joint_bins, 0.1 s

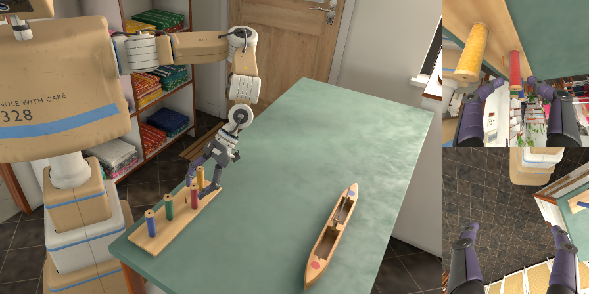R joints 150 11 -124 93 -70 56 74, 372 -171 321, 0 0 -100, 0 100 0, 126, tips 0 -74 146, 0 74 147. L joints 109 86 -121 117 -49 23 -42, 317 329 82, 15 -62 -77, 97 24 -1, 40, tips 0 29 146, 0 -28 146. Torso joints 479. Base. Camera 977 118 740, -74 32 -60, 39 92 1

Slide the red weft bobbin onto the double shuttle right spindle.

128 128 128 128 128 128 128 255 128 128 128 128 128 128 128 128 128 128 128 128 128 68 128 123 128 128 132 128 128 128 128 128
